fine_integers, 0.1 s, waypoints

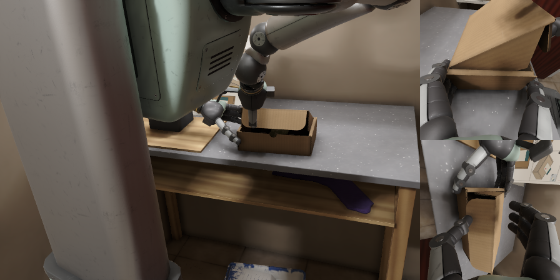R 540 98 131, 59 31 -75, 69 30 66, 68, tips 0 -42 145, 23 42 147, 0 43 146, -23 42 146. L 581 161 40, 20 -85 -48, -97 -22 -1, 126, tips 0 77 144, 23 -75 145, 0 -72 145, -23 -71 146. Base. Camera -403 -446 594, 71 54 -45, 56 -82 -9
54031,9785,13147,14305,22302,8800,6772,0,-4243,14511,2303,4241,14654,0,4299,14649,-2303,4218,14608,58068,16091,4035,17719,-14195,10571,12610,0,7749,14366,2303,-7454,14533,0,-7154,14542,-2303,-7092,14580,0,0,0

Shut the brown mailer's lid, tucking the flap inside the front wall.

54939,10059,13171,13291,21069,10109,6546,0,-4032,14511,2303,4271,14656,0,4329,14651,-2303,4248,14610,57883,15946,3987,17640,-14193,10500,11644,0,4641,15169,2303,-6999,14722,0,-4059,15119,-2303,-4011,15071,-14,14,7
